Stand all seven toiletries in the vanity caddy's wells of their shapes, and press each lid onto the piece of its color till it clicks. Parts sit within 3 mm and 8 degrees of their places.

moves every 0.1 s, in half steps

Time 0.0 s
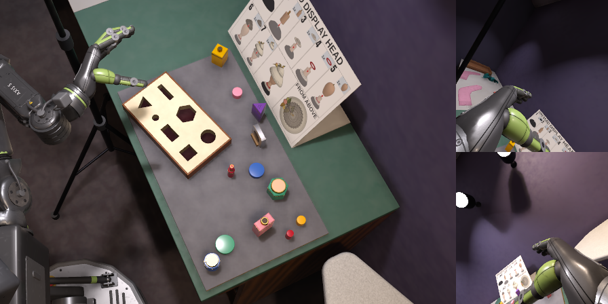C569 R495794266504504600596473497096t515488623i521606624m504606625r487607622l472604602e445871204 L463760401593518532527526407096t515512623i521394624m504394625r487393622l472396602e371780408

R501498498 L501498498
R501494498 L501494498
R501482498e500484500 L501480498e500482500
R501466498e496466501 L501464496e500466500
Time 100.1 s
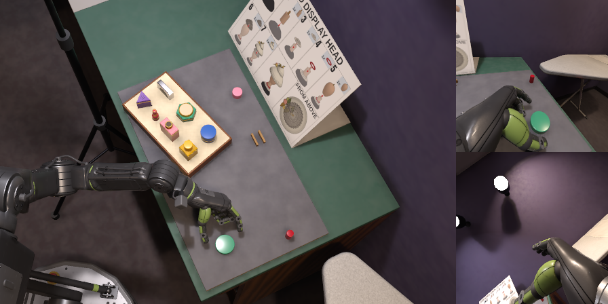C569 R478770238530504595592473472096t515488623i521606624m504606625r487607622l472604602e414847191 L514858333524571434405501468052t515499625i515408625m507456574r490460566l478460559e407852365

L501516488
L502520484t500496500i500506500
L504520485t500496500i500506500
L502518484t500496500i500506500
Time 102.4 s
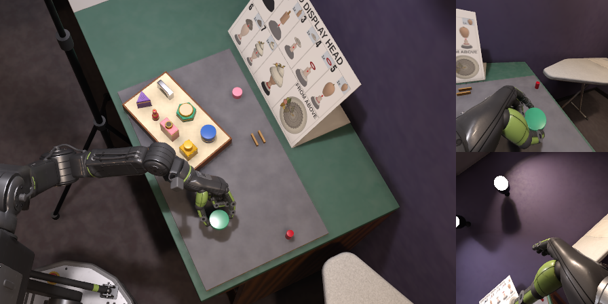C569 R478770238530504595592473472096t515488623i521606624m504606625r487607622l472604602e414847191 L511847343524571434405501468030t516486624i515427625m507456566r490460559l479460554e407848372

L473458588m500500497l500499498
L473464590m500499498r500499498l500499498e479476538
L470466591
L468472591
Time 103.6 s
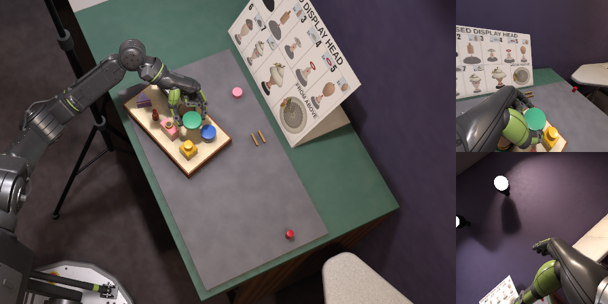C569 R478770238530504595592473472096t515488623i521606624m504606625r487607622l472604602e414847191 L493834402524571433405501468031t515486624i515427625m507454562r490457556l478458551e398831392

L473530575
L479540552
L487542530t502481497
L495534511
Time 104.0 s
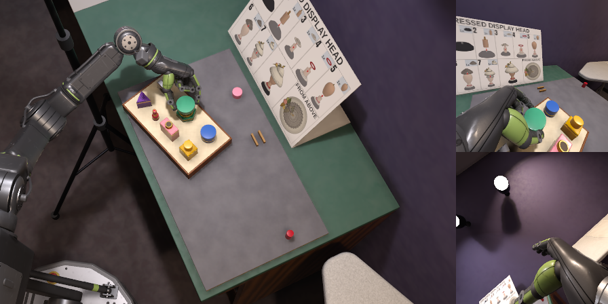C569 R478770238530504595592473472096t515488623i521606624m504606625r487607622l472604602e414847191 L488843417524571433405501468031t515486624i515427625m507454562r490457556l478458551e399830394

L498522499
L499510498
L499504498
hold
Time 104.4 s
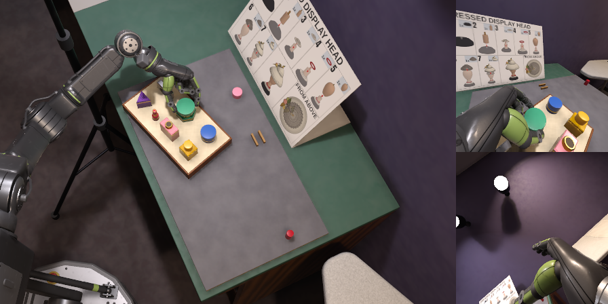C569 R478770238530504595592473472096t515488623i521606624m504606625r487607622l472604602e414847191 L488846418524571434405502468031t515486624i515427625m507454562r490457556l478458551e399831393

hold
hold
L500500500
L500506500
L498508499
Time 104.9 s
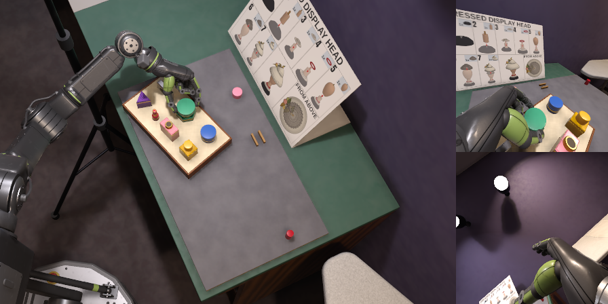C569 R478770238530504595592473472096t515488623i521606624m504606625r487607622l472604602e414847191 L488847418524571434405501468031t515486624i515427625m507454562r490457556l478458551e399831393

L499508498
L499508498
L499510498
hold
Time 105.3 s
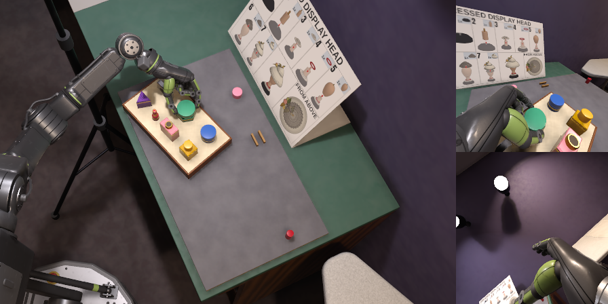C569 R478770238530504595592473472096t515488623i521606624m504606625r487607622l472604602e414847191 L488850418524571434405502468031t515486624i515427625m507454562r490457556l478458551e400832392

L498500499
hold
hold
Lt501486498i501514497
L499496498t500495500i500505500
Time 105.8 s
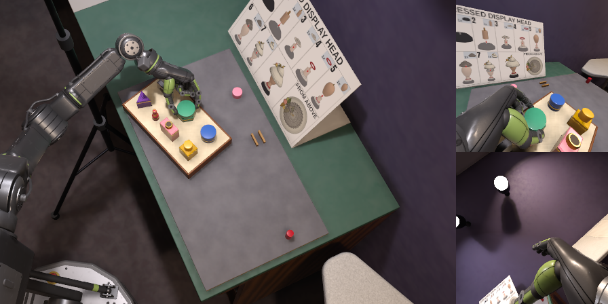C569 R478770238530504595592473472096t515488623i521606624m504606625r487607622l472604602e414847191 L488850418524571434405502468031t516486624i515427625m507454562r490457556l478458551e400832392

L499494498t500501500i500499500
L499492498t500503500i501497500
L500478500501494498500t500505500i501495500
L507464506499488498500t500506500i501490500m500501505r500502504l500501504
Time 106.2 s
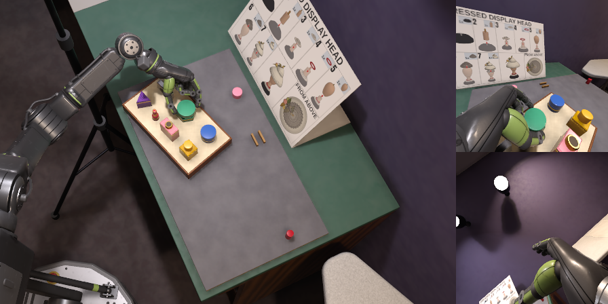C569 R478770238530504595592473472096t515488623i521606624m504606625r487607622l472604602e414847191 L488848418525571434406502466036t516489624i515423625m507454562r490457556l478458551e399832392

L524462519497478497500t500503500i500492500m500501506l500501503
L542466535497468497500t500499500m500500506r500502507l501502506
L555482542497464497500i500499500m499500506l501500503
L560496546497464497500m499501505r500500504l500500503
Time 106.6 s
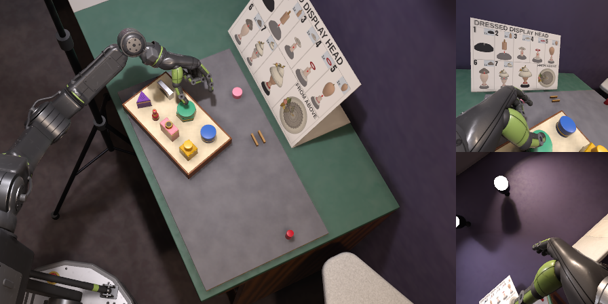C569 R478770238530504595592473472096t515488623i521606624m504606625r487607622l472604602e414847191 L495842424538569438414502450042t516492624i515416625m507455569r490459561l478460556e403830393

L560510546497464497500m500501504r500500502l500500502
L558518543497462497500r500500502
L555528540497462497500m500500501r500500502
L550536537499464498500m500500501l501500501
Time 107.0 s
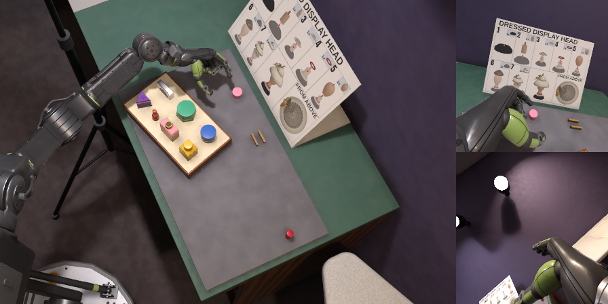C569 R478770238530504595592473472096t515488623i521606624m504606625r487607622l472604602e414847191 L511846436557565450433502426040t516490624i515416625m506456573r490459565l478460558e411830392

L537540525499470498500
L523540515499476498500
L509532505499484498500l500501501
L500522500501492498500
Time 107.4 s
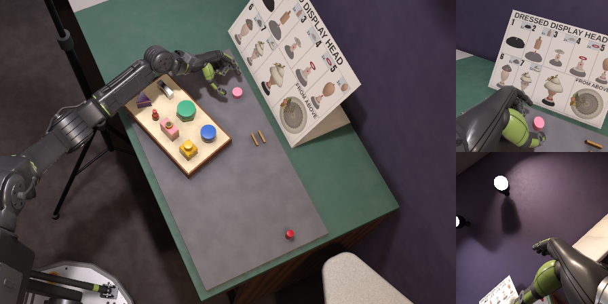C569 R478770238530504595592473472096t515488623i521606624m504606625r487607622l472604602e414847191 L517854441566563460447501415040t516490624i515416625m506456574r490459566l479460559e416832388

L498512499
hold
L499498498
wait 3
L499498498t500496500i500505500
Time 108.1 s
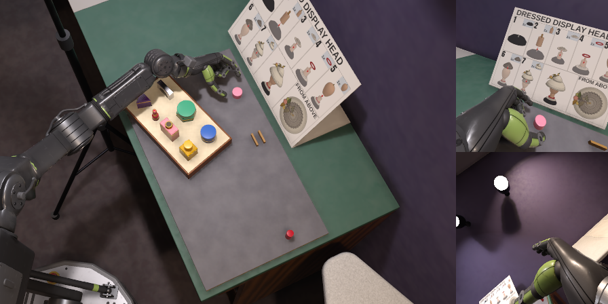C569 R478770238530504595592473472096t515488623i521606624m504606625r487607622l472604602e414847191 L517856441567563461448502414040t516490624i515416625m506456574r490459566l478461560e416833388

L501500496
L506506493t500496500i500505500
L509512490t499496500i499505500
L511518489i499505500
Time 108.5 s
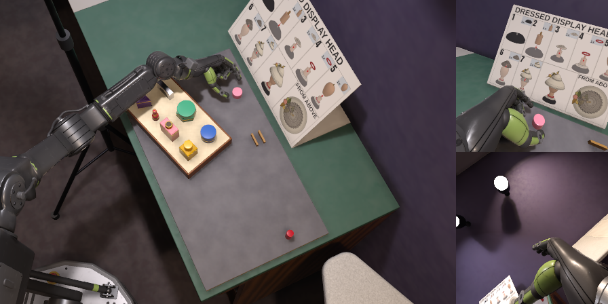C569 R478770238530504595592473472096t515488623i521606624m504606625r487607622l472604602e414847191 L519858440567563461448502414032t515486624i515422626m506456574r490459566l478461560e417834387

L511518489t500497500i500505500
L511516489t500496500i500506500
L509512490t500496500i500506500
L504506495t500496500i500506500
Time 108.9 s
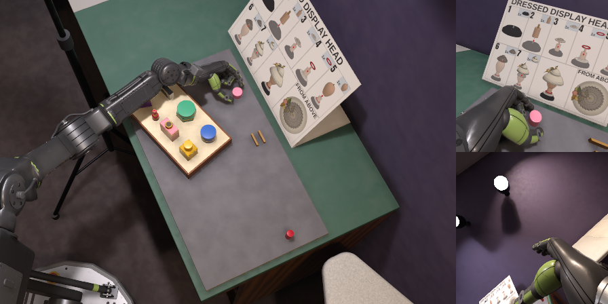C569 R478770238530504595592473472096t515488623i521606624m504606625r487607622l472604602e414847191 L522862438567563461448502414026t515483624i515427626m506456574r490459566l478461560e419834385

L499502498t500496500i500506500
Lt500496500i500506500
Lt500495500i500506500
Lt500495500i501506500
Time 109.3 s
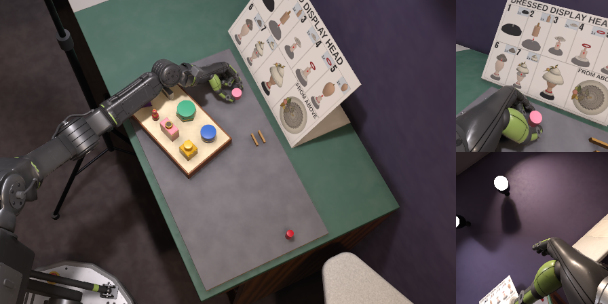C569 R478770238530504595592473472096t515488623i521606624m504606625r487607622l472604602e414847191 L522863438567563461448502414018t515478624i515434626m506456574r490459566l478461560e420834385

Lt500499500i500502500
Lt500494499i501508498m500500499l501500499
Lt501487497i502513496m500500497r500500497l501500497
hold
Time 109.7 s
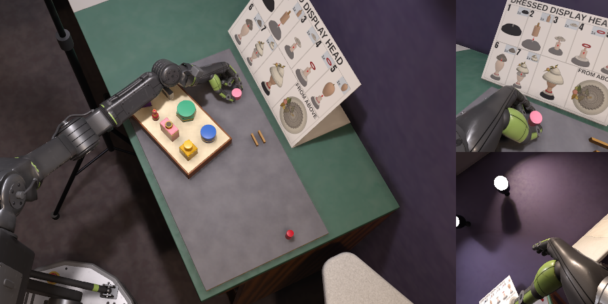C569 R478770238530504595592473472096t515488623i521606624m504606625r487607622l472604602e414847191 L522863438567563461448502414015t515476625i515437626m506456573r490459565l479461559e420834385

Lt501487497i502512496m500500497r500500497
L498494499t501489497m500500497r500500497l501499497
L498478499500502500500m500500497
L495458496t501491498i501509497m500500497r500500497
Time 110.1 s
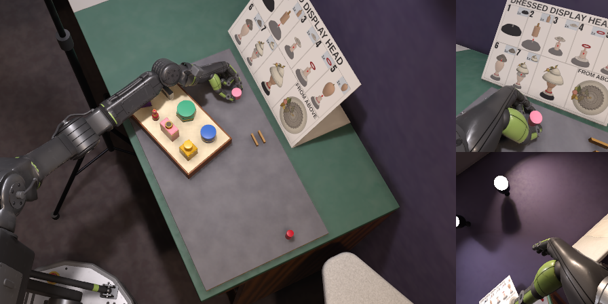C569 R478770238530504595592473472096t515488623i521606624m504606625r487607622l472604602e414847191 L522862438566563461448502415015t515476624i516438625m507456569r490460561l479460555e420834385

L482436489500504500500t501492499i500506498m500500497r500499497l500500498
L471420479500506500500m500500497l500500498
L457420467501506498500i501508498m500500497r500499497
L445430458501506498500t501490498i501510497m500500497l500499498
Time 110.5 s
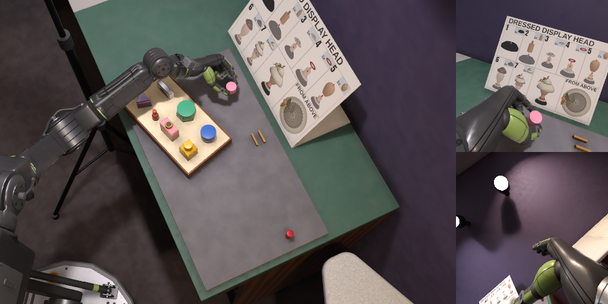C569 R478770238530504595592473472096t515488623i521606624m504606625r487607622l472604602e414847191 L516847434565564459445502417015t515476624i515437625m507456566r490459558l479460553e411834388

L437440451498508499500t501488497i502512496r500499498
L432448448498508499500t501486497i502513496m500499498
L428458445500508500500t502485496i503515495r500499499l500499499
L426464444500508500500t502483496i503516495r499499499
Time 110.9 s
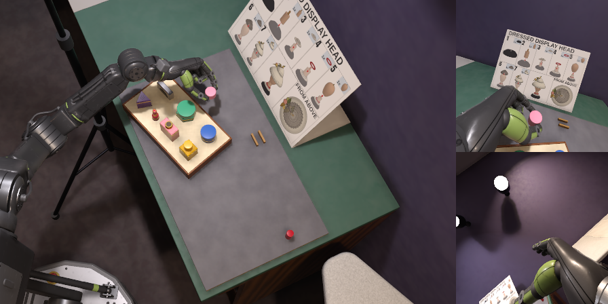C569 R478770238530504595592473472096t515488623i521606624m504606625r487607622l472604602e414847191 L502836422563564456441502419015t515476624i515437625m507455563r490458556l478459551e397838386

L425472441498508499500
L424480439498508499500
L425490441500508500500
L430500445501508498500
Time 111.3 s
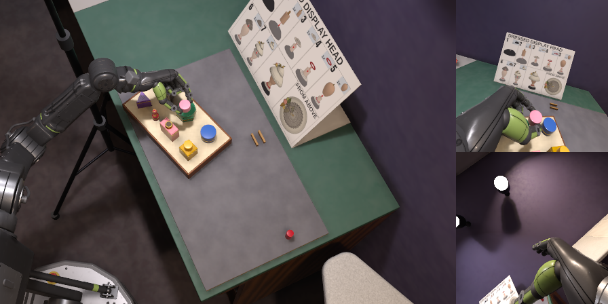C569 R478770238530504595592473472096t515488623i521606624m504606625r487607622l472604602e414847191 L485832409561564453437503422014t515475624i516437625m507455563r490457556l478458551e383842380

L445514458499508498500
L463526471498506499500
L482526484t502487497i502514496
L494520492t501492498i500509497
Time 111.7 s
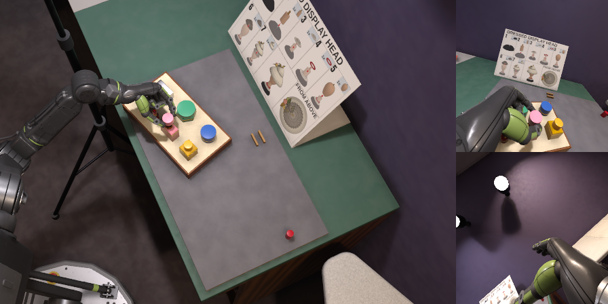C569 R478770238530504595592473472096t515488623i521606624m504606625r487607622l472604602e414847191 L477836403559563451434503425014t515475624i516437625m507455563r490457556l478458551e375846372

L501512498t501494499i500507498
L500504500
Ll500500501
Lm500500501r500500501
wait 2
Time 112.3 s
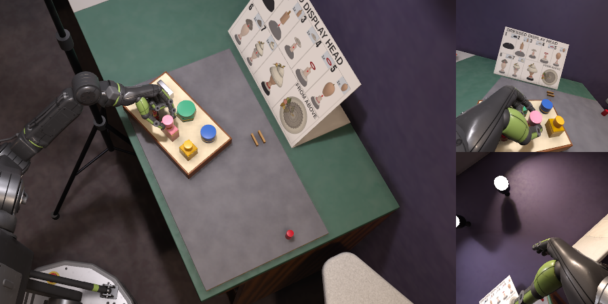C569 R478770238530504595592473472096t515488623i521606624m504606625r487607622l472604602e414847191 L476838403559563450434503425016t516476624i515437625m507455563r490457557l478458552e375846371

hold
L501498498
L501500498
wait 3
L501502498502500501500
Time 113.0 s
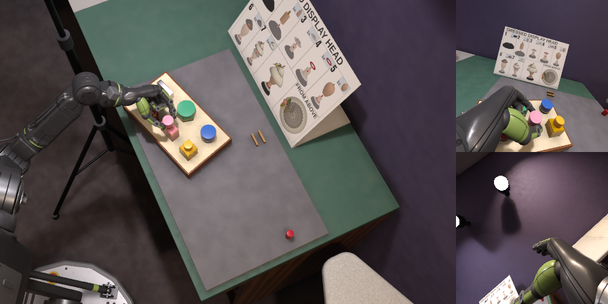C569 R478770238530504595592473472096t515488623i521606624m504606625r487607622l472604602e414847191 L477839403559563450434503425016t516476624i515437625m507455563r490457557l478458552e375846371

L501508498
L500508500
L498508499
L499512498
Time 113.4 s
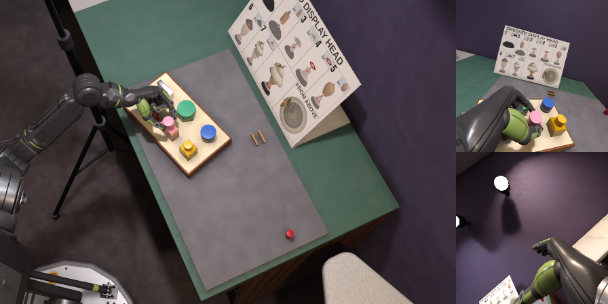C569 R478770238530504595592473472096t515488623i521606624m504606625r487607622l472604602e414847191 L477841403559564451434503425016t516476624i515437625m507455563r490457557l478458552e375846370

L499516498
L501512498
hold
hold
L499498498t500494499i501506499
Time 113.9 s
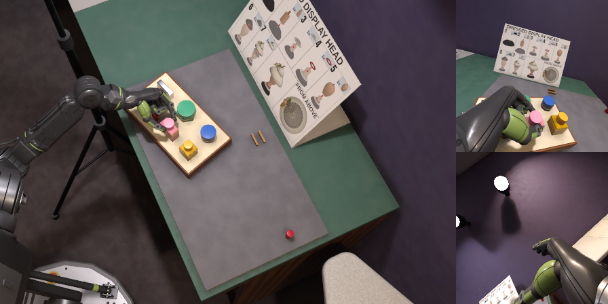C569 R478770238530504595592473472096t515488623i521606624m504606625r487607622l472604602e414847191 L477843403559564451434503425015t516476624i515437625m507455564r490457557l478458552e375847369

L499496498t500498500i500502500
Lt500501500i500499500
L501492498t500504500i500497500
L503478497t500505500i500495500
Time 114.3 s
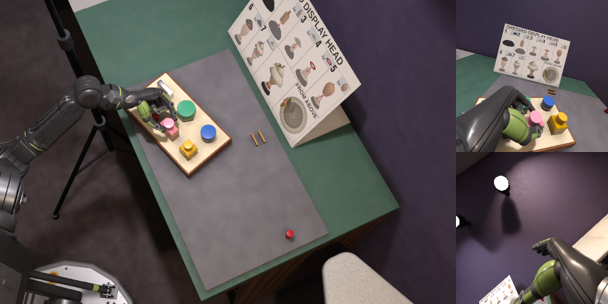C569 R478770238530504595592473472096t515488623i521606624m504606625r487607622l472604602e414847191 L477842403559564451434503425019t516479625i515434626m507455564r490457557l478458552e375847369

L511462491502502501500t500510500i500487500m500500503r500500503l500500502
L535456470503504503500t500505500i500489500m500501506r500500504l501502505
L560458450503504503500t499502500m500502508r500500504l501501503
L573468441503504503500m500501507r500502506l501503504
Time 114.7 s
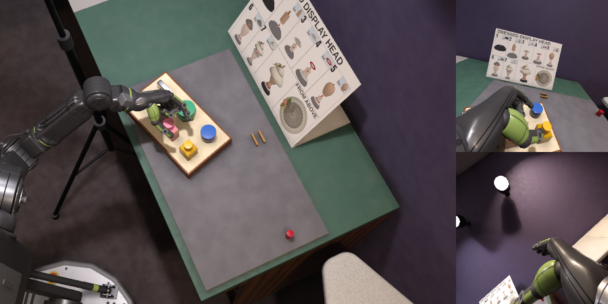C569 R478770238530504595592473472096t515488623i521606624m504606625r487607622l472604602e414847191 L486834395557566451432503427030t515484625i515423626m507457571r490458561l478460555e380845375

L578480437503504503500r500502504
L579488433503504503500r500502503l501501503
L577492432501504502500m499500501r500500502
L577496434501504502500
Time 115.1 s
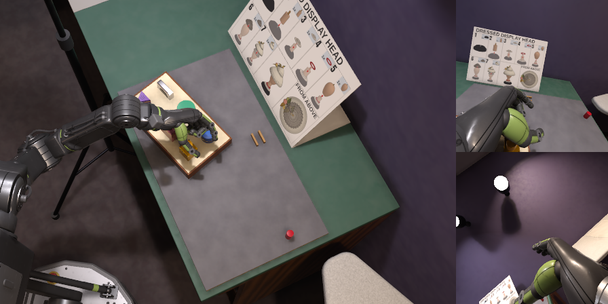C569 R478770238530504595592473472096t515488623i521606624m504606625r487607622l472604602e414847191 L503832381553568450430503429030t515484625i515422626m506457574r490460565l479461559e395845378

L577500434503504503500r500500501l500500501
L577504434503506503500l500500501
L577506434503506503500
L577508434503504503500
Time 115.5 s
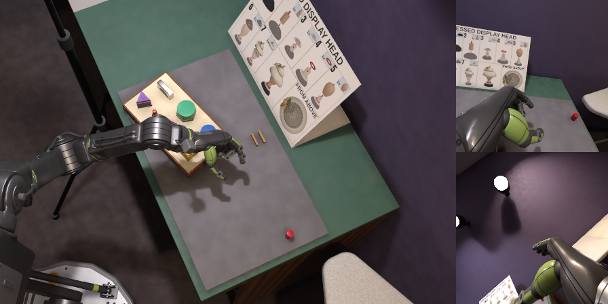C569 R478770238530504595592473472096t515488623i521606624m504606625r487607622l472604602e414847191 L518833369550571450427502431030t515484625i515422626m506457574r490460566l479461560e412844377

L575510434503504503500
L573514433503504503500
L572518435503504503500
L572522435501504502500
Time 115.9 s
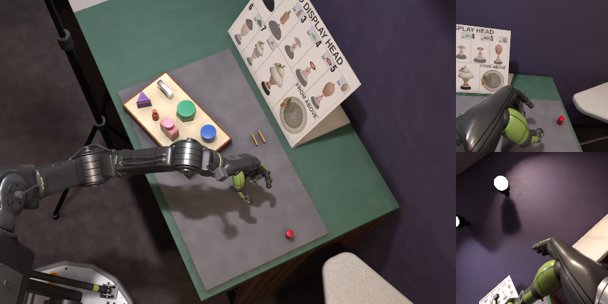C569 R478770238530504595592473472096t515488623i521606624m504606625r487607622l472604602e414847191 L537838353546574450425501434030t515484625i515422626m506457574r490460566l479461560e428843369

L572526437502504501500
L566534442504504501500
L559540446503504503500
L542542460501504502500
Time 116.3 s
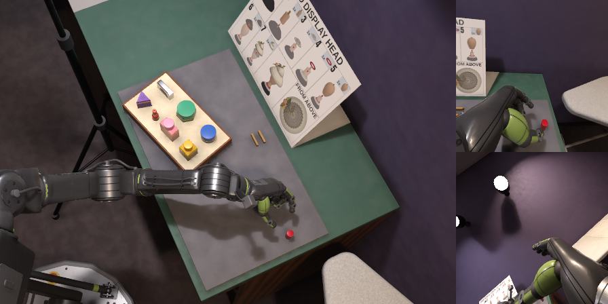C569 R478770238530504595592473472096t515488623i521606624m504606625r487607622l472604602e414847191 L550845342543575450423501436030t515484625i515422626m506457574r490460566l479461560e440841359

L525542476502502501500
L509534490
L501522498500500500500
L498512501
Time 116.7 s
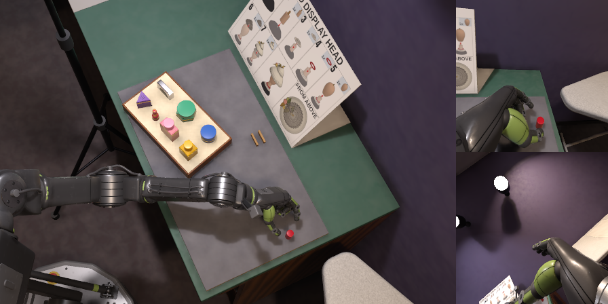C569 R478770238530504595592473472096t515488623i521606624m504606625r487607622l472604602e414847191 L554852339542576450422501437030t515484625i515422626m506457574r490460566l479461560e441841355

hold
hold
L498498499
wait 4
L498498501
hold
L496496501
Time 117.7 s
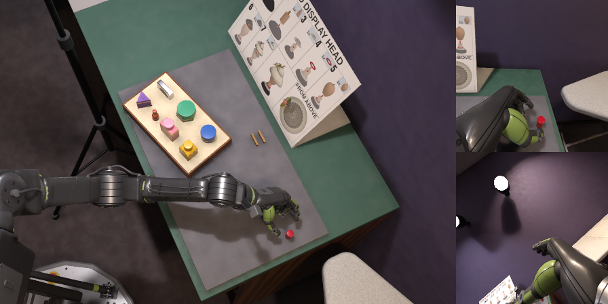C569 R478770238530504595592473472096t515488623i521606624m504606625r487607622l472604602e414847191 L554853339542576450422501437030t515484625i515422626m506457574r490460566l479461560e441841355

hold
hold
hold
L503508497t500495500i500506500
L507516491
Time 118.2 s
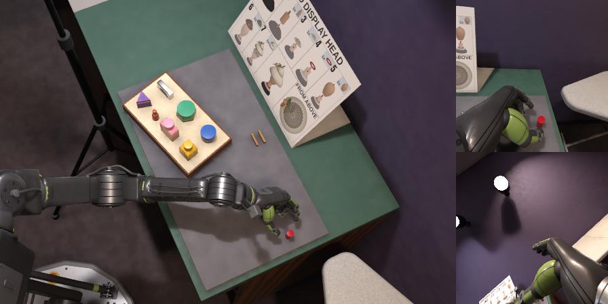C569 R478770238530504595592473472096t515488623i521606624m504606625r487607622l472604602e414847191 L554854339542576450422501437028t515483625i515423626m506457574r490460566l479461560e441841355

L508520486t500495500i500506500
L506520485t500495500i500507500
L506516487t500495500i500506500
L505512491t500495500i500507500
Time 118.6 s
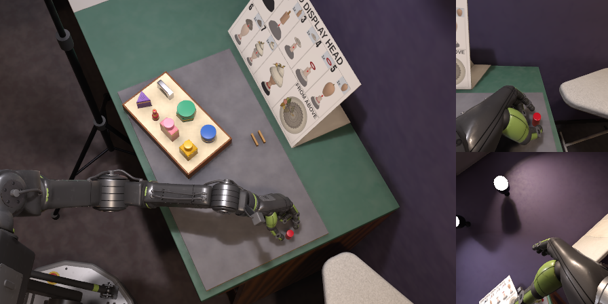C569 R478770238530504595592473472096t515488623i521606624m504606625r487607622l472604602e414847191 L556859336541576450422501437018t515477625i516432626m506457574r490460566l479461560e442842352

L502506494t500495500i500507500
L498504499t500495500i500507500
Lt500495500i500507500
Lt500495500i501507500
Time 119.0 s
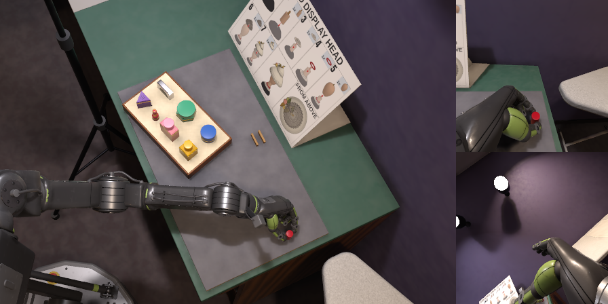C569 R478770238530504595592473472096t515488623i521606624m504606625r487607622l472604602e414847191 L557860336542576450422501437008t515471625i516439626m506457574r490460566l479461560e442842352

Lt500499499
Lt500493498i501509497r500500499l500500499
Lt501486495i502514494m501500497r500500497l501500497
Lt502480494i503517492
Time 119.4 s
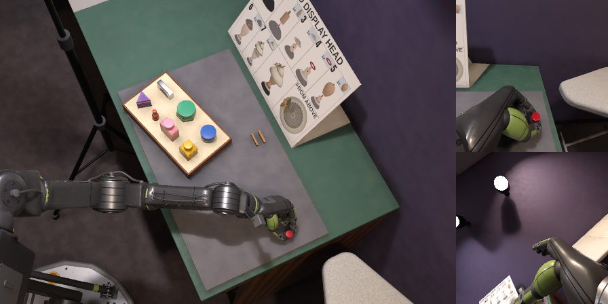C569 R478770238530504595592473472096t515488623i521606624m504606625r487607622l472604602e414847191 L557860336542576450422501437007t515471624i516443626m506457573r490460565l479461559e442842352

Li503516493m500500497r500500497l501499497
Li503517493m500500497r500500497l501499497
L498494499m500500497
L498478501m500500497r500500497l500500498
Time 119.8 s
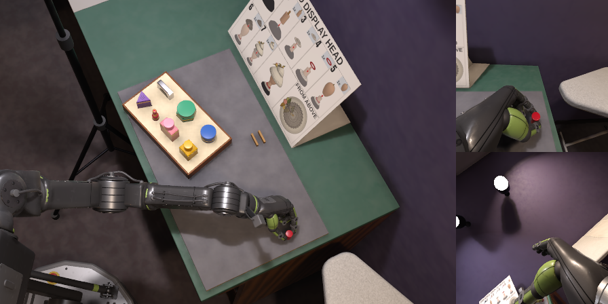C569 R478770238530504595592473472096t515488623i521606624m504606625r487607622l472604602e414847191 L557860336542576450422501437006t515470624i517442625m506456569r490460561l479460555e442842352

L495458505m500500497r500499497l500500498
L479438517
L462426533m500500497r500499497l500499498
L445430547e477496554
